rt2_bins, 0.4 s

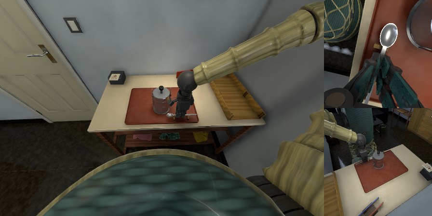R 486 -127 48, 0 0 -100, 100 -1 0, 6. Base. Camera 126 -4 559, 63 -3 -78, -5 -100 0

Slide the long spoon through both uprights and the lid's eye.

0 131 125 148 129 128 32 255 128 128 128
